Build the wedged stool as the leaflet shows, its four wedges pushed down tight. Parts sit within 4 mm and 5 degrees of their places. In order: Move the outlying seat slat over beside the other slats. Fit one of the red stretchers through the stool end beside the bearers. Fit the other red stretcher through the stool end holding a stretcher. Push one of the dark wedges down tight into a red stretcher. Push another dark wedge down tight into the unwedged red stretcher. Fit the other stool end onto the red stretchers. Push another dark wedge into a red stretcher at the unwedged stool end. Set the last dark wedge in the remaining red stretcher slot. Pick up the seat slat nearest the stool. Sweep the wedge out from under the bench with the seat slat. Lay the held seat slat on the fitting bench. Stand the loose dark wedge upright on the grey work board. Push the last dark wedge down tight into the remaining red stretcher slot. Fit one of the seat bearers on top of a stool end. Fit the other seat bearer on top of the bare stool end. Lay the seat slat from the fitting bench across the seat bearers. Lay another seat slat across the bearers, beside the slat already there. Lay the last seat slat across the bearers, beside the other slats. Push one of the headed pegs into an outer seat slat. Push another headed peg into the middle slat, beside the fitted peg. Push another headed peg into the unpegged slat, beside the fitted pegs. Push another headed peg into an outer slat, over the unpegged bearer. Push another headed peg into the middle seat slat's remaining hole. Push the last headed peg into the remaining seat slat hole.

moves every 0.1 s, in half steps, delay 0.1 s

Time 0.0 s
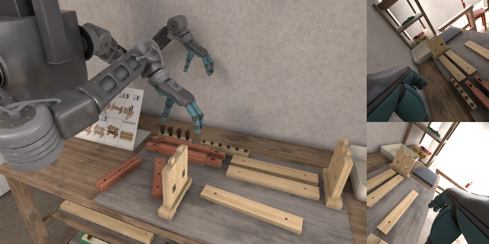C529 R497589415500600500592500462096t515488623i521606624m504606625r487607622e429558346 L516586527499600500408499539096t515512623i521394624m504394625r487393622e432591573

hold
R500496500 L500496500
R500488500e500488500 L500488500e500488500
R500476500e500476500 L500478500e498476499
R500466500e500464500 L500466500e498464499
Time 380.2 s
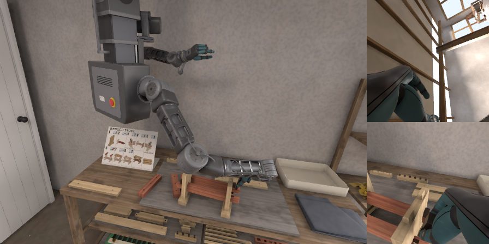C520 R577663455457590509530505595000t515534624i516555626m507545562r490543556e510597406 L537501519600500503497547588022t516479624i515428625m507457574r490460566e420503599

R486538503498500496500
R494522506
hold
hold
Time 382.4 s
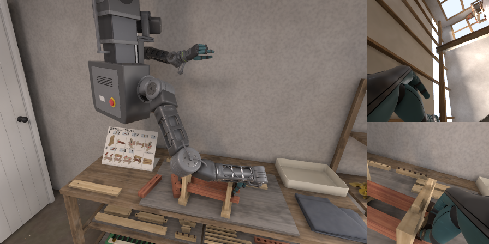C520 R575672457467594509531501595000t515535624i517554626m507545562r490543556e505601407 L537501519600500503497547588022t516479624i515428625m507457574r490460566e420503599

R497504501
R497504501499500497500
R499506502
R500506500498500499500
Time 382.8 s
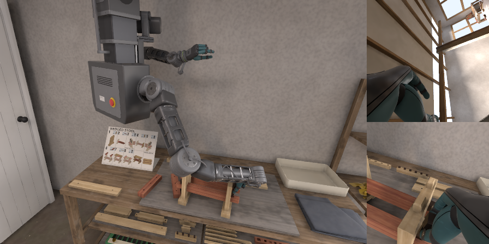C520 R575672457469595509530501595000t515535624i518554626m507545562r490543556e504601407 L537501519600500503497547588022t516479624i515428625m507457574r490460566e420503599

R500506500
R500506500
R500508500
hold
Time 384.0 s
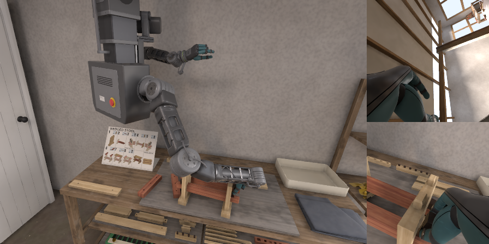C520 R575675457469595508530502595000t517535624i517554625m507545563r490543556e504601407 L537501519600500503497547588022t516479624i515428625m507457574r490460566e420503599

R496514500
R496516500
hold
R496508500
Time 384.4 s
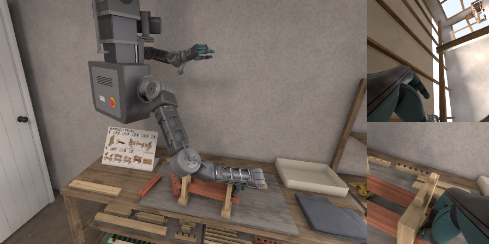C520 R575676457469595508530502595000t517535624i517554625m507545563r490543556e505602408 L537501519600500503497547588022t516479624i515428625m507457574r490460566e420503599

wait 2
Rt502514495i502486494
Rt501500500i500499500
Rt500498500i500502500
Rt500496500i500504500
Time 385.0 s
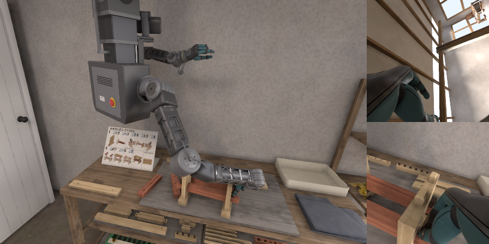C520 R575677457469595508530502595002t517533624i517556626m507545563r490543556e504602408 L537501519600500503497547588022t516479624i515428625m507457574r490460566e420503599

Rt499490500i499512499m500500502r500499502
Rt499486500i499518499m500497505r500498506
Rt499492500i498514499m500499506r500497507
Ri499506500m499499510r500498506
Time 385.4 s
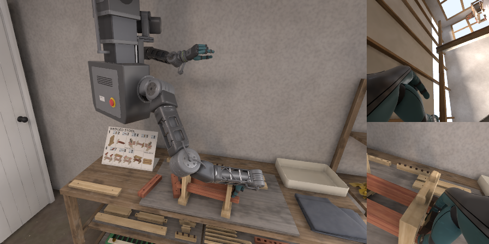C520 R574677457469595508530502595021t516522624i516571625m507543568r490541561e504602408 L537501519600500503497547588022t516479624i515428625m507457574r490460566e420503599

Rm499500509r500499504
Rm499500508r500500503
R500490500m500501506e499492490
R502470501500502496500e494486480
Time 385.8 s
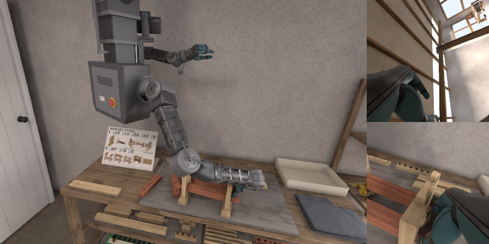C520 R574676457469595508530502595020t515522624i515572625m506543577r490540565e504602408 L537501519600500503497547588022t516479624i515428625m507457574r490460566e420503599

R504454500500502493500m500501503
R503450502500504493500
R502458501t500504500i500496500m500500496
R503472499499502497500m500500495
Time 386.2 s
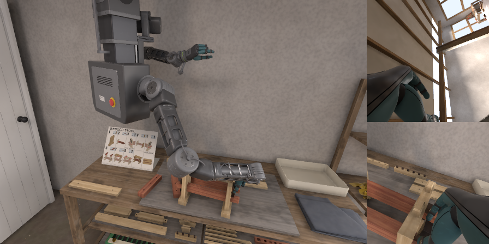C520 R575667457473596509533501595020t516523624i515571625m506544579r490540566e502599403 L537501519600500503497547588022t516479624i515428625m507457574r490460566e420503599

R503482499i500496500m500500495
R502488501t500503500i500496500
R500490500t499503500i499496500
R498490499t499503500i499496500
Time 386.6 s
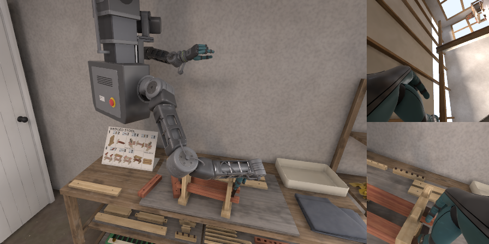C520 R576664457474596508533501594013t515527624i515566625m506544574r490540566e501598402 L537501519600500503497547588022t516479624i515428625m507457574r490460566e420503599

R498490499t500503500i500496500
Rt500503500i501495500
Rt500503500i501495500
Rt500503500i500495500
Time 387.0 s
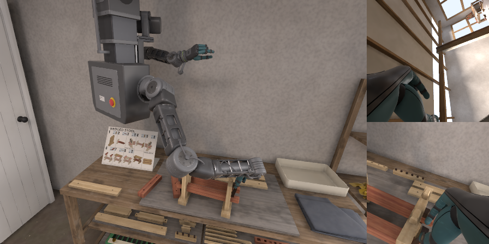C520 R575663457474596508533501594007t515531624i516561625m506544574r490540566e501597401 L537501519600500503497547588022t516479624i515428625m507457574r490460566e420503599

Rt500503500i500495500
Rt500503500i500495500
Rt500499500i501495500
Ri501495500
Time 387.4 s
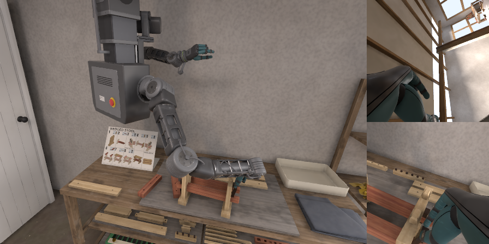C520 R575663457474596508533501594001t515534624i516555626m506544574r490540566e501597401 L537501519600500503497547588022t516479624i515428625m507457574r490460566e420503599

R500504500t499500500
R498512499t500509498i501492497m500500499r500500499
R496520500t500505500i500498499m501500500r500500501
R495522501t500504500
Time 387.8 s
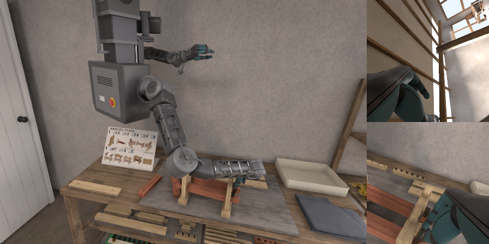C520 R576664457474596509533500594000t515536624i517549624m506544574r490540565e501598402 L537501519600500503497547588022t516479624i515428625m507457574r490460566e420503599

R491528499502500501500t501504499i500498499r501500500
R488532500t502514495i503488495m500500497r500500497
R488532500t503523490i505478489
R490528501t503524489i503478488m499500497r500500497
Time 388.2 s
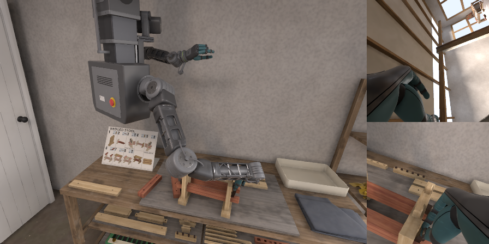C520 R574669457474596509533500594000t515538623i520546624m507544571r490540564e500600403 L537501519600500503497547588022t516479624i515428625m507457574r490460566e420503599

R493526500m500500497r500500497
R496524500t500497501i498506502m500499500r500500499
R496520500t501505499i500499500m500500503r500500503
R496518500t503515495i502489495m500500501r500500501
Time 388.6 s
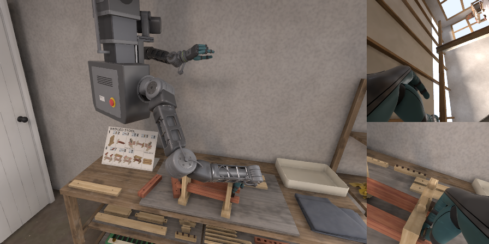C520 R574672457474596509533500594000t514537624i517548624m506543571r490540563e500601404 L537501519600500503497547588022t516479624i515428625m507457574r490460566e420503599

R496518500t504527489i504478488m500500497r500501498
R496518500t504527488m500500497r500500497
R496518500m500500497r500500497
Ri504479488m500500497r500500497
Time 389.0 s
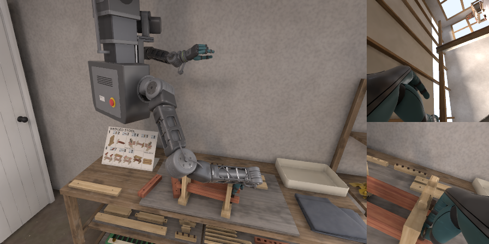C520 R574674456474596510533500594000t514538624i518546624m506544569r490541561e500601405 L537501519600500503497547588022t516479624i515428625m507457574r490460566e420503599

hold
Rm500500497r500501497
Rm500500497
R497508501r500501498
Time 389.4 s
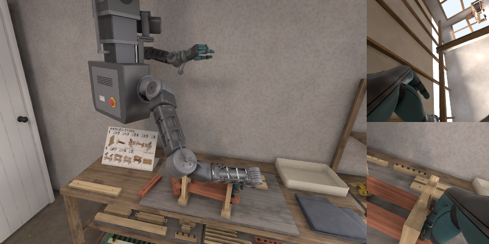C520 R574674457474596510533500594000t514538624i518546624m506544565r490541557e500601405 L537501519600500503497547588022t516479624i515428625m507457574r490460566e420503599

R504488498m500501498r500501499
R511462497r500501499
R520432505i504478488m500501499r500501499
R525416517t506525489
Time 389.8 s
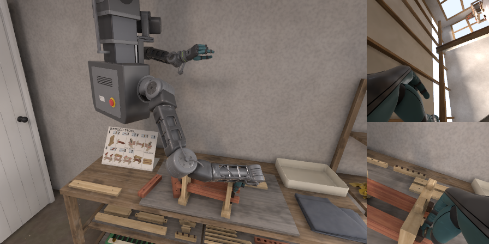C520 R576666457474596509533500594000t512540623i518546624m506545563r490543556e502599403 L537501519600500503497547588022t516479624i515428625m507457574r490460566e420503599

R521410534
R517408548
R516410554t507525489
R517416560
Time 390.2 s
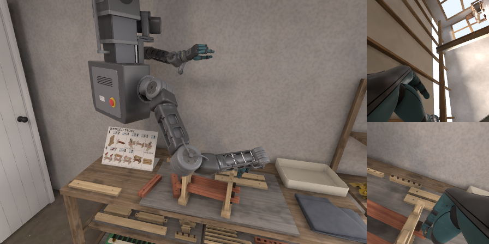C520 R580648465474596509533500594000t511540623i518546624m506545563r490543555e506595402 L537501519600500504497547588022t516479624i515428625m507457574r490460566e420503599

R522426567t506520492i504482491m500501498r500501499e544480508
R524440576t504511496i502490496m500501497r500501498e551480517
R525462578t504502499i501499499
R522484575t503502499i500501500m500500501r500500501
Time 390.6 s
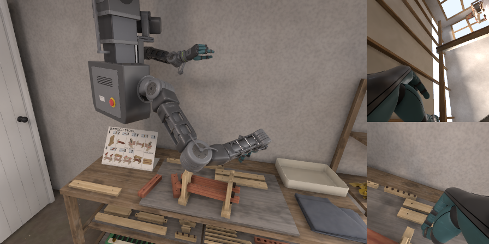C520 R585635480474596509533500595000t513539623i521547624m506546560r490544554e517591405 L537501519600500504497547588022t516479624i515428625m507457574r490460566e420502599

R517498560m500499504r500499503
R514500542m500499506r500498504
R506500520m500499505r500498504
Ri500502501r500499503
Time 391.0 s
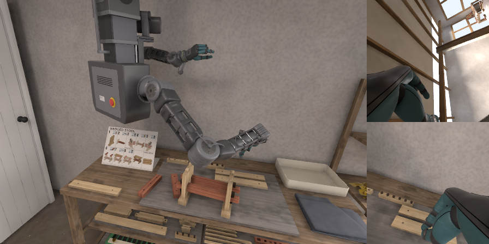C520 R588634490473596509533500595000t513537624i518546624m506545566r490542558e522591410 L537501519600500504497547588022t516479624i515428625m507457574r490460566e420503599

Rm500499502
Rt501504499r500500501
B499501498
Rt501503499 B497505490
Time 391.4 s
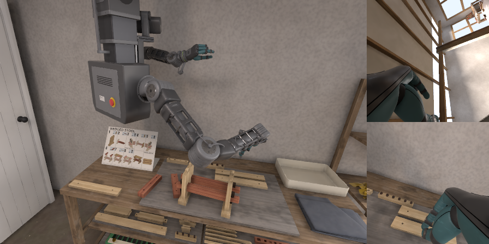C520 R587634490474596509533500594000t513538623i518549625m506544568r490542560e522591410 L537501519600500503497547588022t516479624i515428625m507457574r490460566e420503599

B493513477
B487521461
Rt501503499 B482528447
Rr500500501 B478534437
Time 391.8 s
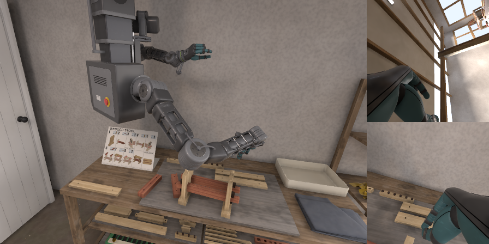C520 R578634474475596512542500591000t513538623i518549625m506544568r490542560e504591402 L530501509600500493506547588022t516479624i515428625m507457574r490460566e422503600

B474537430
Ri500499499 B470537425
B468536424
B468533427
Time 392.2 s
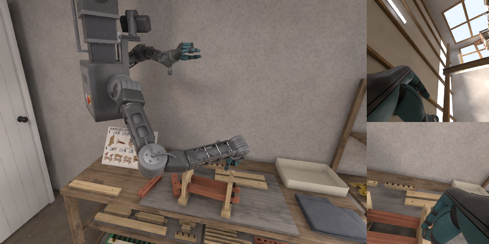C520 R551634444478596517561500580000t513538623i518548625m506544568r490542561e464591389 L512501488596500472524547585022t516479624i515428625m507457574r490460566e426503600

R501502503 B469528433
B472522442
B477517454
B484511468
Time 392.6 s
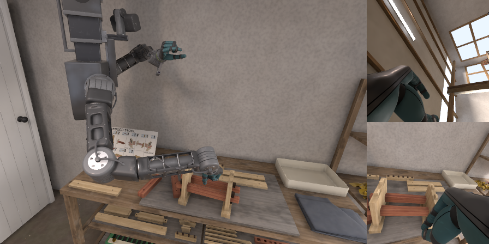C520 R524635421481596521573500568000t513537623i518547624m506544568r490542561e430591382 L494501471590500456538547579022t516479624i515428625m507457574r490460566e428502596

B492505483
Ri500502500
hold
hold
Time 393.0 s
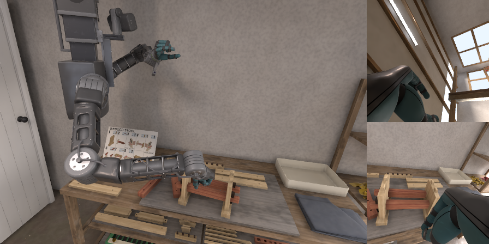C520 R520635417482596521575500566000t513537623i518547624m506544568r490542561e424591381 L491501468589500453541547578022t516479624i515428625m507457574r490460566e429503595

hold
hold
Rt501503499i501503500
Rt501496501i500509502m500499506
Rt501483503i500530505m499503527r500499501
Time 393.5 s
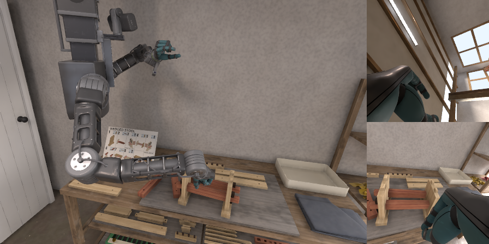C520 R520635417481596521575500566000t513537623i519548625m506543569r490542561e424591381 L491501468589500453541547578022t516479624i515428625m507457574r490460566e429503595

Rt498463502i503550502m498525549r500499503
Rt501455499i506549498m499552550r500499504
Ri505530496m501559530r500499504
Rt502482496i503515496m502541509
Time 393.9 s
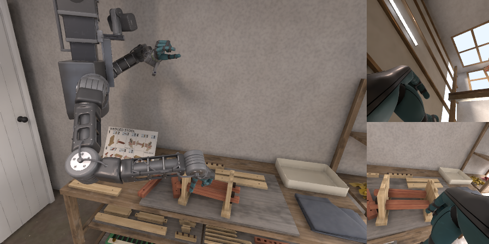C520 R520635417481596521575500566084t513493625i523598627m505587626r490540565e424591381 L491501468589500453541547578022t516479624i515428625m507457574r490460566e429503595

Rt501493498i501509497m501519500
hold
Rt501499500i500503499
R495502511498502499500t500514502i500489501m500489500
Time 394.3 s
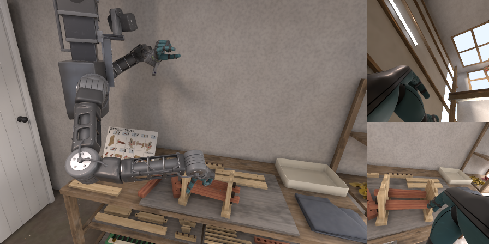C520 R520635417481596521575500566096t515486622i524604625m506606626r490540566e424591381 L491501468588500453541547578022t516479624i515428625m507457574r490460566e429503595

R490506531496506495500t500512502
R480510556493508493500t500514501i500488500m500489499
R472512577487512490500t500511500i500491499m500489500
R469514593487514487500t500511500i500491500m500488500
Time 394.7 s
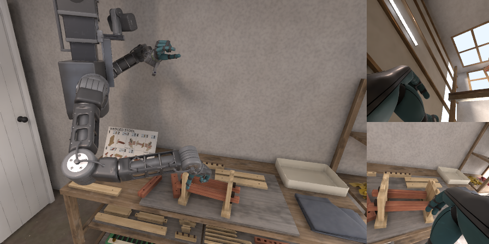C520 R517636427487598516579500561073t515503625i524590626m506592625r490540566e419593381 L491501468588500453541547578022t516479624i515428625m507457574r490460566e429503595

R465516603486516484500t501504500i500498500m500497500
R463518606486516484500t501513499i499493500m500493499r500501498
R463518606485516486500t500503500i500498500m500498500r500501500
R464518605485518486500t500514499i499492500m500491499r500501498e484554553
